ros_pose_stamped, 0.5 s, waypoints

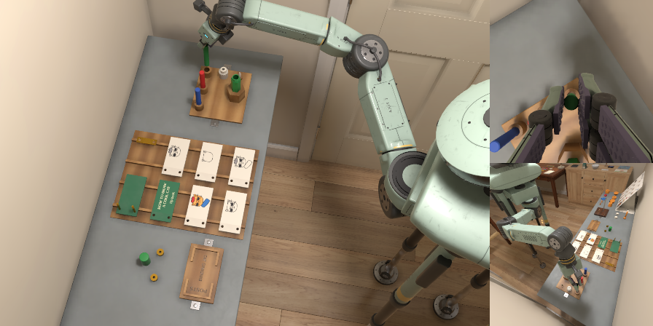R 900 -175 173, 40 -10 -91, -24 -97 0, 13. Base. Camera 313 731 1579, 20 -40 -90, -88 -47 2
pose: {position: {x: 0.9005, y: -0.1747, z: 0.1731}, orientation: {x: 0.970, y: -0.120, z: 0.208, w: 0.024}}
gripper: {position: 0.0135}
base: {forward: 0.0000, left: 0.0000, turn_left: 0.000}

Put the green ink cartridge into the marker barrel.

pose: {position: {x: 0.8173, y: -0.1560, z: 0.2244}, orientation: {x: 0.971, y: -0.120, z: 0.207, w: 0.025}}
gripper: {position: 0.0000}
base: {forward: -0.0001, left: 0.0001, turn_left: 0.000}
